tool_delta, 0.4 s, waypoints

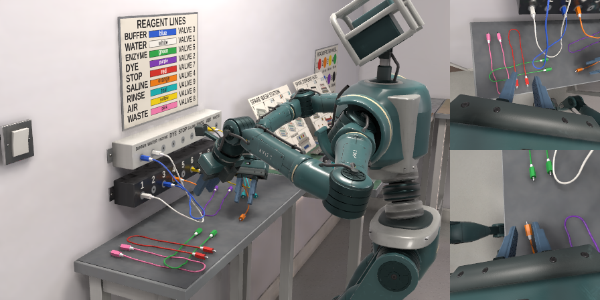R 61 603 1639, -17 84 -51, -95 0 33, 30. L -47 476 1370, -40 81 42, 72 -1 69, 31. Base. Camera 1516, 0 26 96, 100 -1 0

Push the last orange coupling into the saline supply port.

R473503539499500499500 L500500500 B500500500
